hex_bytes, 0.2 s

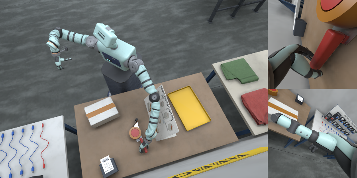R -611 1078 732, 2 98 18, -13 18 -98, 45, tips 100 -4 38, 18 54 105, 4 54 106. L 65 1447 109, 25 88 -40, 85 -1 52, 43, tips 12 -11 105, 18 -66 105, 4 -67 105. Base. Camera 1480, -2 90 43, 100 2 0

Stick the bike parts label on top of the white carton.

80080080080080080071780080080080080080080080080080080080080080080074D8017EB800800800800800800800800800800
